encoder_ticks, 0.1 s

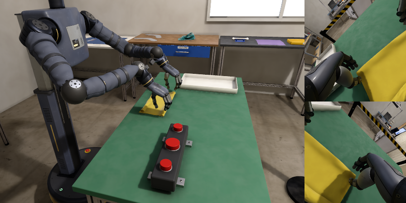R joints 52 33 -68 99 27 -74 62, 581 -117 45, 1 1 -100, 100 1 1, 30, tips 15 24 124, 21 69 125, 4 69 126, -12 70 121, -28 72 109. L joints 45 29 -52 91 32 -68 32, 612 119 48, 1 0 -100, -96 27 -1, 30, tips 15 -24 124, 21 -69 125, 4 -69 125, -12 -70 122, -27 -72 109. Torso joints 754. Base. Camera 717 -1027 542, -17 87 -46, 98 18 -3
2634,2425,1274,3173,2350,1208,2751,30,15,24,124,21,69,125,4,69,126,-12,70,121,-28,72,109,2557,2376,1451,3085,2411,1279,2415,30,15,-24,124,21,-69,125,4,-69,125,-12,-70,122,-27,-72,109,754,0,0,2048

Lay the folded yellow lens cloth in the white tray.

2622,2420,1270,3145,2338,1237,2747,31,15,24,124,21,70,125,4,70,126,-12,70,121,-28,72,109,2553,2357,1444,3046,2399,1306,2409,30,15,-24,124,21,-69,125,4,-69,125,-12,-70,122,-27,-72,109,754,0,0,2048
